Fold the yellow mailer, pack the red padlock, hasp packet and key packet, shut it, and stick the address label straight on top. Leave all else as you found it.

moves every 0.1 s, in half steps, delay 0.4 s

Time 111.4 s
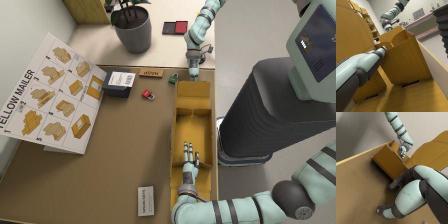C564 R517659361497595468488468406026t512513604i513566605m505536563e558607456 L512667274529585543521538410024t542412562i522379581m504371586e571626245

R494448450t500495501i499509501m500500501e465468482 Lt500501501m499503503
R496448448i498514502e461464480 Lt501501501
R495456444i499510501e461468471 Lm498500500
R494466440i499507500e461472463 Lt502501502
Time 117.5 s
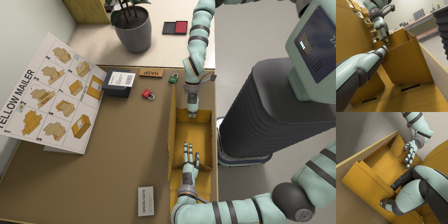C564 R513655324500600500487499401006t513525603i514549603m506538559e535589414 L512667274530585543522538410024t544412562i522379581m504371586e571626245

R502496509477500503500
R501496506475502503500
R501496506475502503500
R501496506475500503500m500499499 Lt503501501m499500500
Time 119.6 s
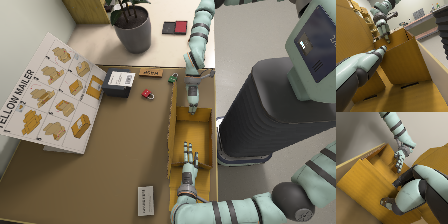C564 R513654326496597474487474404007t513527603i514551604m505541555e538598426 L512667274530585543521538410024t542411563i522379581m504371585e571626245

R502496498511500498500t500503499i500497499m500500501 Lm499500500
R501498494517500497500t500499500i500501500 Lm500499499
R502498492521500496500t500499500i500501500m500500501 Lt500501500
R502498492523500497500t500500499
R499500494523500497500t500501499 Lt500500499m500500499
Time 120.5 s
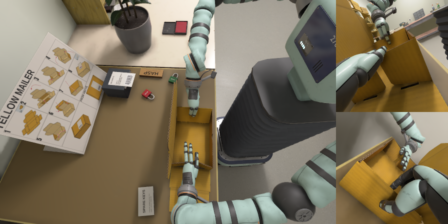C564 R513654325499600490487490401013t513522604i514554605m505541555e536591419 L512667274530585543521538410024t541412562i522379581m504370585e571626245

Rt501517496i501489497 Lt503501501m499499497
R500498500t501516495i501488496m500500497 Lt498499500m499498496
Rt502525490i503479491 Lt501501501m500498496
R502498500t503531485i505474486m500500497 Lt500501501m500498495
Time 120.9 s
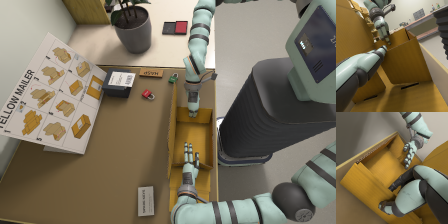C564 R513654324500600499487498401012t513521604i513553604m505537560e535589415 L512666274530585543521538410024t543412562i522379581m504372587e571626245

R502498502t504532485 Lt500500501m500498494
R503498505t503533484i503474485m500500498 Lt501501501m500498494
R503496507492500500500m500500498 Lt500500501m500497493
R503496507483500503500t504531484m500500498 Lt499500500m500499498
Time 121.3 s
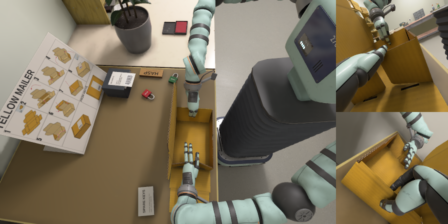C564 R513654325500600499487499401006t513525604i514550604m505537557e535589415 L512667274530585543521538410024t544412562i522379581m503372588e571626245

R501496506479500504500m500500498 Lm500500501
R501494506477500503500 Lm500501503
R503494507477500501500 Lm500501503
R503494505479500502500t504528486i505471484 Lt501501501m500501503
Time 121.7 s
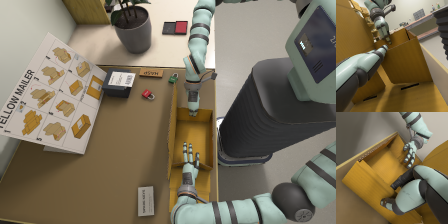C564 R513654325500600496487496401004t513527603i514549604m505537555e535589417 L512667274531585543522538410025t545413562i522379581m504369580e571626245

R503496505479500504500 Lt500501501m500501503
R501496506479500504500 Lt501501502m499502503
R502496502492500500500
R504496501506500499500 Lt498500501
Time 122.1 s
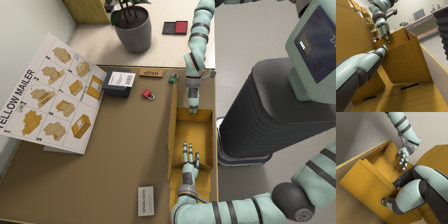C564 R513654326498598481487480403003t513529603i514551605m505538553e537595424 L512667274531585543522538410025t544412562i522379581m504369581e571626245

Lt499500501m500499500
R502496498502500498500i506470482 Lm500499500
R502496500 Lm500501502
Lt499500500
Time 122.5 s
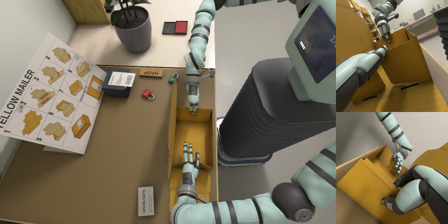C564 R513654326496595470487470405003t513529603i514551605m505538552e539600428 L512667274531585543522538410025t545413562i522379581m503371585e571626245

Rt503526488i505473484 Lt498500500m500502502
R502500500504500501500t502521491i504477488 Lm500503502
R502502500508500500500t502518493i503479490e493482486 Lt500500501
R502504500513500499500t502516494i503481491m500500501e491480482 Lt499500501m500500499
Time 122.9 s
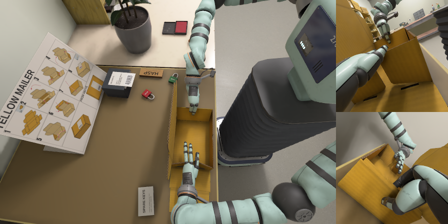C564 R513654326497597474487474404003t513529603i513551605m505538552e539598426 L512667274530585543522538410025t544412563i522379581m504370584e571626245

R502508500515500497500t502514495i502482492 Lt500501501
R502512500515500497500t501513496i500483493 Lt499500500
R502516500517500497500t501512496i500484493 Lm499499499
R502520500519500498500i501484493 Lt501501501m499499499
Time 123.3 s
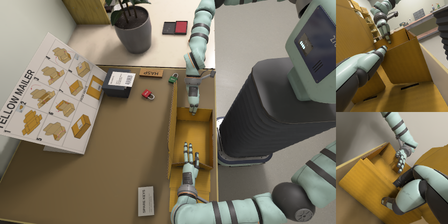C564 R513654326497597477487477404003t513529603i515551605m505538552e538596425 L512667274530585543522538410023t543412562i522379581m504373587e571626245

R502524500519500496500t502511497i503485494 Lt501501501
R502528500517500497500t501512496i502487495 Lm500499500
R502530502513500499500 Lm500499500
R502530502 Lt500500501m500501502
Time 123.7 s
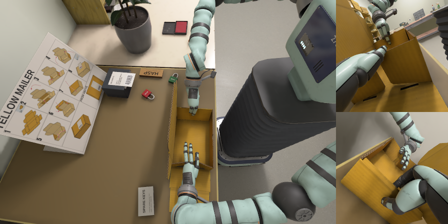C564 R513655326498599488487488402003t513529603i513551605m505538550e536592421 L512667274531585543522538410023t542412562i522379581m504372586e571626245

Rt501511497i502490496 Lt501501501
Lm501500500
Lt500500501
Rt501509497i501493497m500500503 Lt501501501
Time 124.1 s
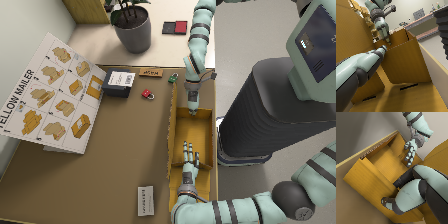C564 R513656326499600500486500401002t513529603i514548604m505538549e535589415 L512667274531585543522538410025t542412562i522379581m503370584e571625245

R503522505498500498500t500504499i500497499m500500502 Lt500501501
R503514505494500499500t500499500i500501500m500500501 Lt499500501
R501508504492500498500t500499500i500501500 Lt500500501
R503500505492500500500t500498500i500501500 Lm499501501
R503494505492500500500 Lt499500500
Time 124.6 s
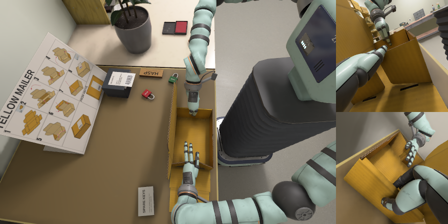C564 R513656326499600500487500401002t513528603i514547604m505538549e535589415 L512667274531585543522538410025t543412562i522379581m504370585e570625245

R502488502492500500500i500501500m500499502 Lm499501501
R502488502494500501500 Lm499502501
Ri500498499m500500501
Lm499501501
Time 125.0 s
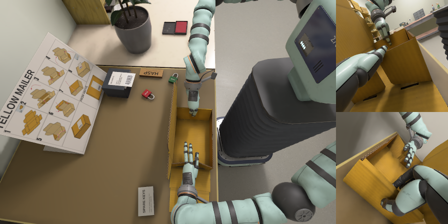C564 R513655326499600496487496401006t513526603i513551604m505538549e535590417 L512667274530585543522538410024t543412563i522379581m504370585e571626245

Ri501495498 Lm499502502
Rt501500501i501496499m500499508
R501500496506500499500t501514497i502484495m500499510
R500502492513500499500t503526490i504473488m500500506
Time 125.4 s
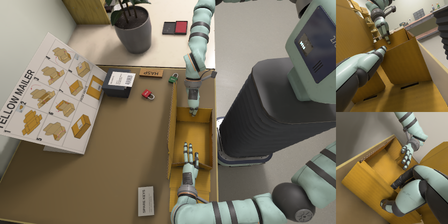C564 R513654326499600492487492401009t513525603i513555605m505537551e536590419 L512667274530585543521538410023t541411562i522379581m504372586e571626245

R501500496511500498500t504531485i506471485m500501499 Lm500500501
R502500502t504532484i505475486m500500498
R503498505492500500500m500500498
R503498505481500502500m500500498 Lm500498499
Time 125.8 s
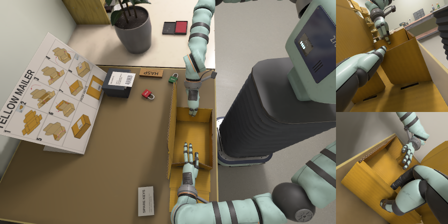C564 R513654325499600496487495401005t513526603i513550604m506536557e535590418 L512667274530585543522538410022t541411562i522379581m503374588e571626245

R501496506479500504500t504529485m500501498 Lm500498498
R503496507479500504500i505474485 Lm500498498
R503496505477500501500 Lm500498498
R503494505477500501500 Lm500498498
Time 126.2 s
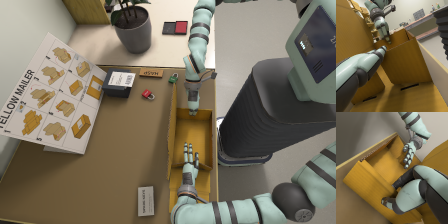C564 R513654325499600495487495401001t513529603i514548604m506537555e535589417 L512667274530585543521538410023t542411562i522379581m503373588e571626245

R501496504477500503500
R501496504479500504500t504526486i505472483
R504496503492500500500 Lm500501501
R504498501506500499500e492482488
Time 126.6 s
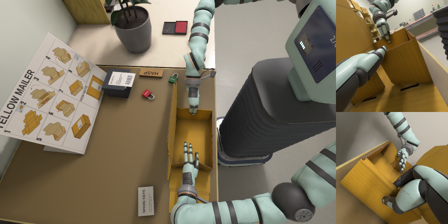C564 R513654326497598479487479403000t513531602i514549604m506538553e537595424 L512667274530585543522538410024t542412562i522379581m504370584e571626245

R502498498509500498500 Lm500501501
Lt500501501m500501500
R502496500500500500500 Lm500500498
hold
